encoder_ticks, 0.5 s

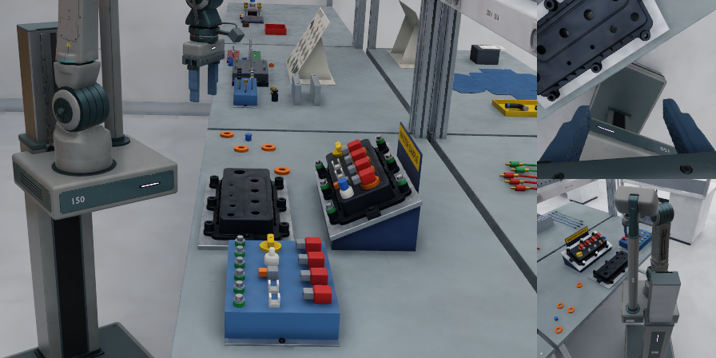R joints -19 -2 7 110 0 73 -2, 391 162 335, 0 -1 -100, 47 -88 1, 68. Torso joints 556. Base. Camera 1841 -726 780, -75 56 -36, 59 81 3
1828,2025,2125,3295,2044,2877,2028,68,556,0,0,2048

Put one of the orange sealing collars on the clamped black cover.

1720,2076,2238,3240,2036,2884,2188,68,556,0,0,2048
